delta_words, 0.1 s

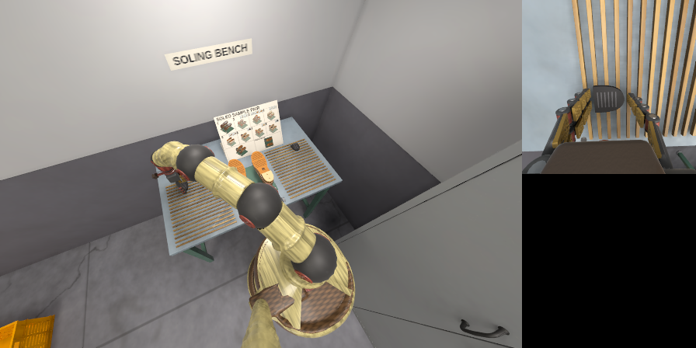R -466 935 494, 0 100 0, 41 0 -91, 72. Base. Camera 956, 1 85 53, 100 -1 0

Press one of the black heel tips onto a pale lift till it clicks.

R right 0 tipaway 0 close 22 B500500500
